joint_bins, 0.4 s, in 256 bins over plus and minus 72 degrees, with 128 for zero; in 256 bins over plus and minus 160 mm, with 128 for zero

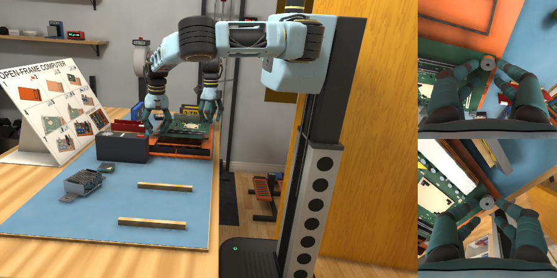R joints 89 50 -113 133 -104 71 34, 301 -131 55, -6 5 -100, -62 -78 0, 27, tips 18 -22 131, 19 22 132, -19 21 131, -19 -21 131. L joints 90 19 -110 84 93 -65 -102, 495 36 54, 2 -9 -100, 97 24 0, 27, tips 19 22 131, 19 -21 131, -19 -21 131, -19 21 131. Torso joints 749. Base. Camera 289 1030 396, 1 -94 -35, -100 -4 6

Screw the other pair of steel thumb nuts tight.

131 127 125 128 130 130 75 39 128 131 128 128 123 127 128 124 128 128 131 128 130 127 125 128 126 129 183 36 128 123 128 128 132 128 128 132 128 128 125 128 129 128 128 128
